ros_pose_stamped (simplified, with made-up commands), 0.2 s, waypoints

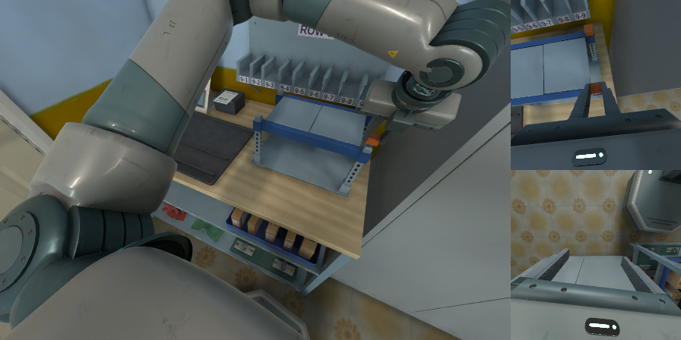R 360 -495 785, 0 0 -100, 0 100 0, 128. L 591 8 1019, 49 8 -87, 14 -99 -1, 25. Base. Head 34 49. Camera 119 42 1319, 54 37 -75, 56 -83 0
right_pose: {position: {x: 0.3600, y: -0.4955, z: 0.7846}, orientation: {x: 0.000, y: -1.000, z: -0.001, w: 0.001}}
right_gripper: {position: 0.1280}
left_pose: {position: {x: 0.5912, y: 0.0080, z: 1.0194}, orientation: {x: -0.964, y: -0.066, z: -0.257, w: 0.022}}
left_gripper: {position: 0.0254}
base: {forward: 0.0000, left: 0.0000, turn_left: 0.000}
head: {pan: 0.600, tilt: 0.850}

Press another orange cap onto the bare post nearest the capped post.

right_pose: {position: {x: 0.3601, y: -0.4956, z: 0.7845}, orientation: {x: 0.000, y: -1.000, z: -0.001, w: 0.000}}
left_pose: {position: {x: 0.5909, y: 0.0082, z: 0.9873}, orientation: {x: -0.964, y: -0.066, z: -0.257, w: 0.022}}
left_gripper: {position: 0.0000}
base: {forward: -0.0002, left: 0.0000, turn_left: -0.001}
head: {pan: 0.598, tilt: 0.850}
